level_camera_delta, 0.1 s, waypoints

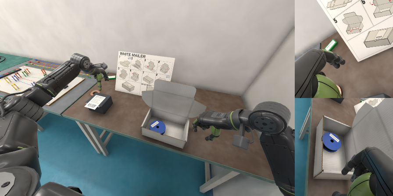R 222 421 248, 0 100 0, -67 -1 74, 22, tips 15 21 124, 15 72 125, 6 43 74, -10 40 66, -22 39 59. L -286 428 612, 1 100 -1, -11 -1 -99, 94, tips 15 8 124, 23 -101 125, 6 -101 125, -9 -40 66, -21 -39 60. Base. Head 18 42. Camera 1425, 0 67 74, 100 0 0

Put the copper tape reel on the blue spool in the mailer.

R500500499500499500499t500500500i500500500m500500501r500499500l500500500 L482498520501492501499t500500500i500500500m500501500l500500500 B500500500 E499500
